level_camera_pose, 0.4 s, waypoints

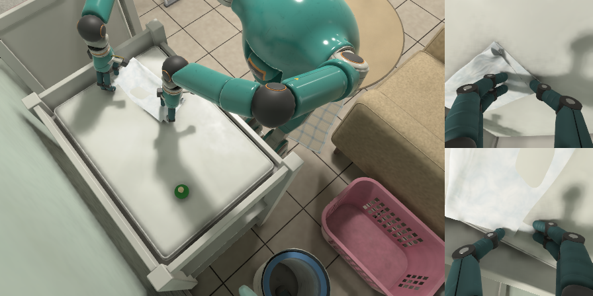R -377 916 655, -6 100 -1, -20 -2 -98, 46, tips 0 -32 145, 12 31 146, -12 31 147. L -179 914 532, -24 97 5, 19 9 -98, 36, tips 0 27 145, 12 -26 146, -12 -26 147. Camera 1837, 0 92 40, 100 0 0
R406729414494600499480498402046t500500500i500500500m500500500 L455728383476597505519509402036t500500500i500500500m500500500

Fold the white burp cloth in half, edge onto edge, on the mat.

R405730412494600499480497402029t500510500i500491500m500492499 L456729383477597507511510401036t500501501
